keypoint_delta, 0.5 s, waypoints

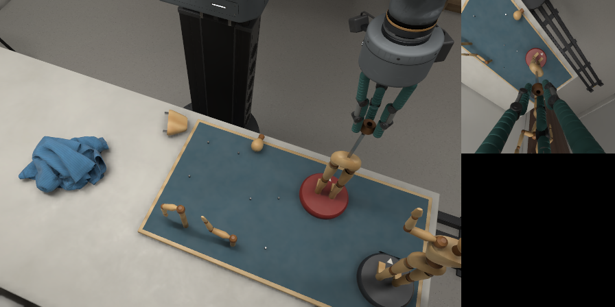R 261 526 360, 9 99 -10, 37 6 93, 28. Base. Camera 891, 1 87 49, 100 -1 0

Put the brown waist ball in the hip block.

R499509499511502526490499474
